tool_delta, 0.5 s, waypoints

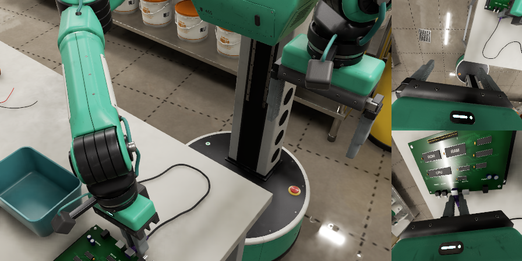R -94 608 372, 17 98 -9, -78 19 60, 12. L 167 356 400, 0 100 0, -79 0 61, 110. Camera 642, 1 67 74, 100 -1 0

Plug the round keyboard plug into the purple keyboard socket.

R499499499500500500515 L499500500500500500500
